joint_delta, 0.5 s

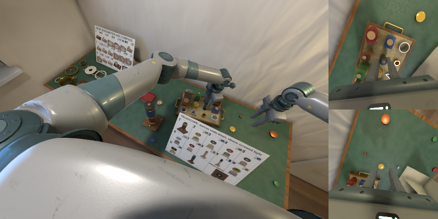R joints 65 57 -84 104 -107 78 -50, 557 -358 178, 1 0 -100, -99 -15 -1, 41. L joints 71 -7 -105 53 82 -69 3, 642 -106 88, 0 0 -100, -87 -50 0, 27. Torso joints 884. Base. Camera 119 19 812, 46 17 -87, 34 -94 0

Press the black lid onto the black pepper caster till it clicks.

L496499499497497503499490 B500500500
